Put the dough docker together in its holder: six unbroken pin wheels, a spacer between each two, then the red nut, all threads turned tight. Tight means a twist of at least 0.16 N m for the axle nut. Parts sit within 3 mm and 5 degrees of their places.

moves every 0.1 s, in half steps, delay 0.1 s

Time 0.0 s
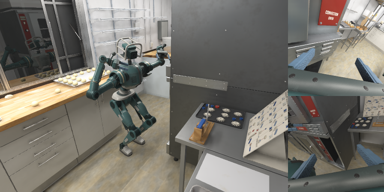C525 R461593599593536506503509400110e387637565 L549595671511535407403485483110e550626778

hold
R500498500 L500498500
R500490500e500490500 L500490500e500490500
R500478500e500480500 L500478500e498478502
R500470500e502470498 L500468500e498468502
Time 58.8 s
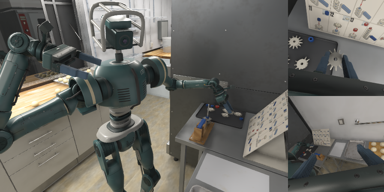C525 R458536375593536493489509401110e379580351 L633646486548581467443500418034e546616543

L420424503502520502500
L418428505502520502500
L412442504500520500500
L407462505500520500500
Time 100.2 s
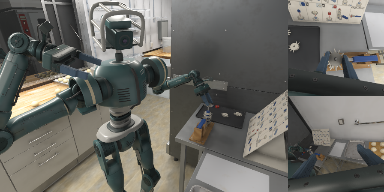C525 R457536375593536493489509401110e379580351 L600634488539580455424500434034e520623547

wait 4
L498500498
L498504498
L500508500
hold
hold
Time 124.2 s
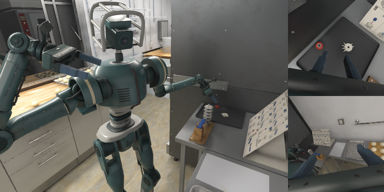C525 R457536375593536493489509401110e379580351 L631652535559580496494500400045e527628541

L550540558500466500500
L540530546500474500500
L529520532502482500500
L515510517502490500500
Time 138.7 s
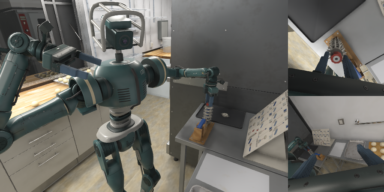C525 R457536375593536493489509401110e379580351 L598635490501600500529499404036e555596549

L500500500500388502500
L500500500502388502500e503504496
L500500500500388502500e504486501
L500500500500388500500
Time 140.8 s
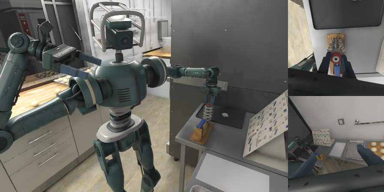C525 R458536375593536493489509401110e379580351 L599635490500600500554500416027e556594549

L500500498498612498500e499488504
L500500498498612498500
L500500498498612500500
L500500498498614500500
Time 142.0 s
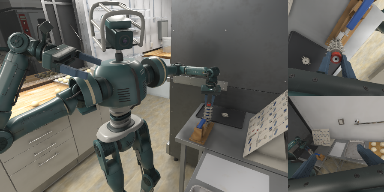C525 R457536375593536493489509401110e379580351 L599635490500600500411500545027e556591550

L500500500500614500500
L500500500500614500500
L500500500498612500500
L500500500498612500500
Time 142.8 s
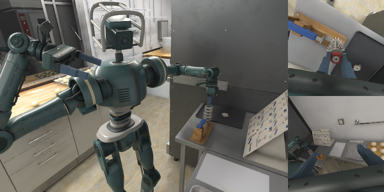C525 R457536375593536493489509401110e379580351 L599635490500600501545499590027e556590550

L500500500498524500500
hold
hold
L500500498500500500510
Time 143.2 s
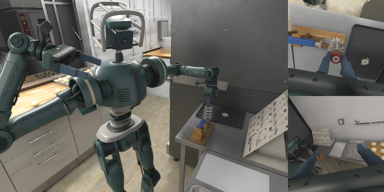C525 R457536375593536493489509401110e379580351 L599635490500600501561499579027e556590550

L500500498500500500509
L500500500
hold
L500500500500492500500
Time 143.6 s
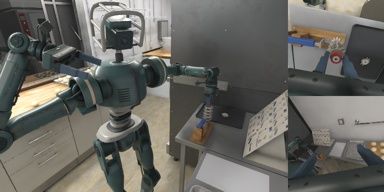C525 R457536375593536493489509401110e379580351 L599635489500600501561499579036e556590550

L500500500500454502500
L500500500500412502500e500500500
L500500500500392500500
L500500500500388500500
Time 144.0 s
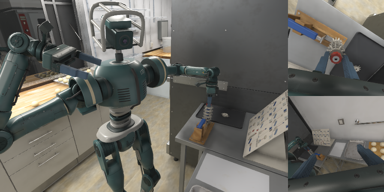C525 R457536375593536493489509401110e379580351 L599635489500600501522499598036e556590550

L500500500500386502500
L500500500500386502500e500502500
L500500500500388500500
L498500500500388500500
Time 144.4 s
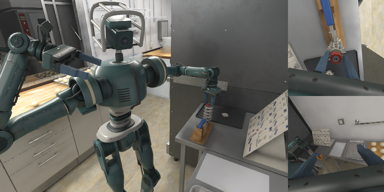C525 R458536375593536493489509401110e379580351 L599635489500600500442499582036e556591550

L500500500500388502500
L500502500500388502500
L500500500500388500500e498502502
L500500500500388500500
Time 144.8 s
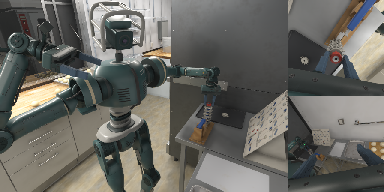C525 R458536375593536493489509401110e379580351 L599635489500600500400500502036e556593550

L500500500500386502500
L500500500500386502500
L500500500500388500500
L500500500500388500500
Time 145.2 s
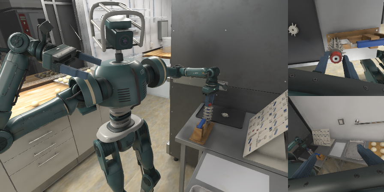C525 R458536375593536493489509401110e379580351 L599635489500600500424499435036e555594549

L500500500500386502500e500504498
L500500500500386502500
L500500500500388502500
L500500500500388502500
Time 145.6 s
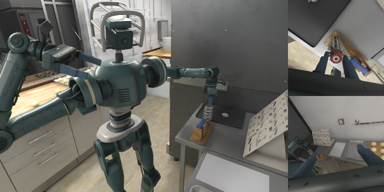C525 R457536375593536493489509401110e379580351 L599635489500600499498499400036e555596549

L500500500502388502500e500502500
L500500500502388500500e501488504
L500500500500386500500
L500500500500386502500e500502500
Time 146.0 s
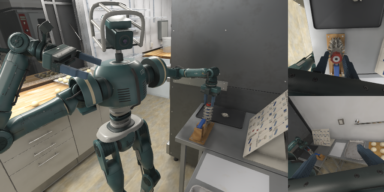C525 R457536375593536493489509401110e379580351 L599635489501600500572500431036e555596549

L500500500500388502500
L500500500500396502500
L500500500500434500500
hold
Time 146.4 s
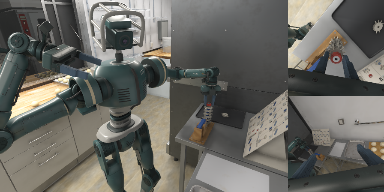C525 R457536375593536493489509401110e379580351 L599635489500600500600500502036e555598548

L500500500500496500500
L500500500500500500463
hold
hold
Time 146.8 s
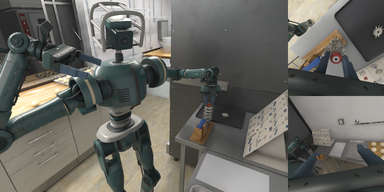C525 R457536375593536493489509401110e379580351 L599635489501600500600499506029e555598548

hold
hold
hold
L500500500500546500500
L500500500500592500500
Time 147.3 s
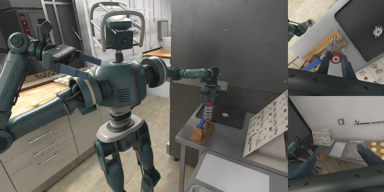C525 R457536375593536493489509401110e379580351 L599635489501600500600499493028e555598548

L500500500500612500500e501484506
L498500500500612498500
L498500500500612498500
L500500498500612498500
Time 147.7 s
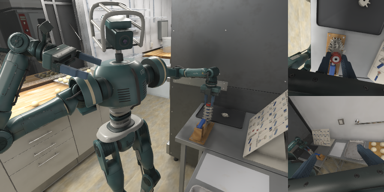C525 R457536375593536493489509401110e379580351 L598635490500600500570499429028e555596549

L500500498500614500500
L500500498500614500500e501486504
L500500500498612498500
L500500500498612498500
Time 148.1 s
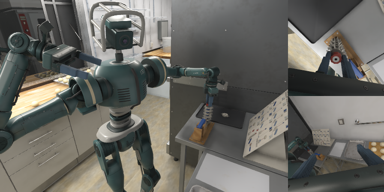C525 R458536375593536493489509401110e379580351 L599635489500600500494500400028e556594549

L500500500498614498500
L500500498500614500500
L500500500500612500500e501488504
L500500500498612500500
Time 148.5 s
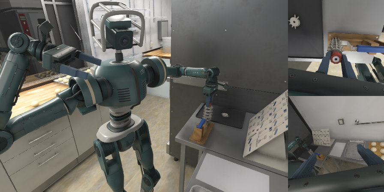C525 R457536375593536493489509401110e379580351 L599635489500600501422500437028e556593550

L500500500498612500500
L500500500498614500500
L500500500500614500500e499492504
L500500500500612498500
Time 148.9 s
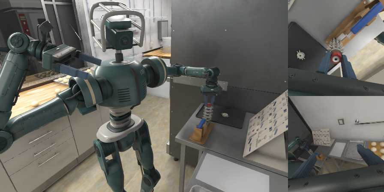C525 R457536375593536493489509401110e379580351 L598635489500600500401500516028e556591550

L500500500500612498500
L500500500498614500500e498510498
L502500500500614500500
L502500500500612498500
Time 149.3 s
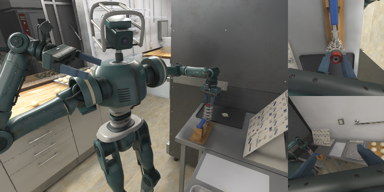C525 R457536375593536493489509401110e379580351 L598635489499600501455499589028e556591550

L500500500498612498500
L500500500498612498500
L500500498498614500500
L500500498498606500500
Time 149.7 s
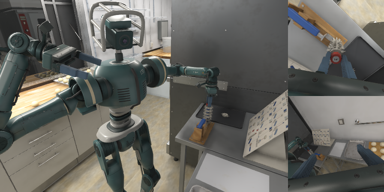C525 R457536375593536493489509401110e379580351 L598635490500600501525499597028e556591550

L500500498498566500500e499490504
L500500500498524500500
hold
hold
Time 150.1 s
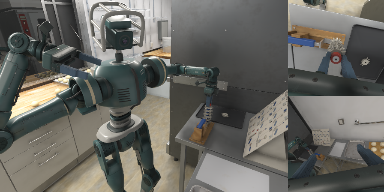C525 R457536375593536493489509401110e379580351 L599635490500600501561499579028e556589550

L500500498500500500510
L500500498500500500508
L500500500
hold
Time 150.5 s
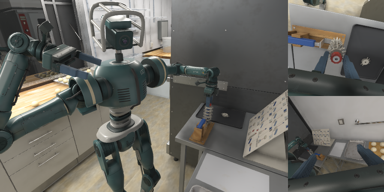C525 R457536375593536493489509401110e379580351 L599635489500600501561499579036e556589550

L500500500500492500500
L500500500500454500500
L500500500500412502500
L500500500500392502500
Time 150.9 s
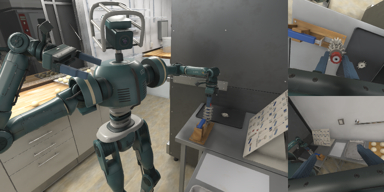C525 R457536375593536493489509401110e379580351 L599635489500600501532499595036e556590550

L500500500500388500500
L500500502500388500500
L498500500500388502500
L500500500500386502500e500502500
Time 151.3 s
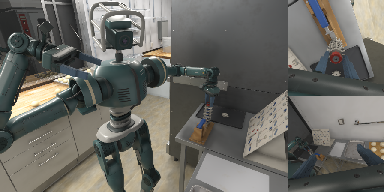C525 R457536375593536493489509401110e379580351 L599635490500600500461500592036e556592550

L500500500500386502500
L500500500500388500500
L500500500500388500500
L500500500500388502500
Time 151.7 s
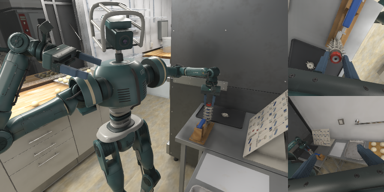C525 R457536375593536493489509401110e379580351 L598635489500600500406500533036e556593550

L500500500500386502500
L500502500500386500500e498504500
L500500500500388500500
L500500500500388502500
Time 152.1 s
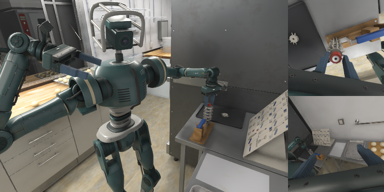C525 R457536375593536493489509401110e379580351 L598636489500600500412500452036e555595549

L500500500500388502500
L500500500502388502500
L500500500500388500500
L500500500500386500500e498502500
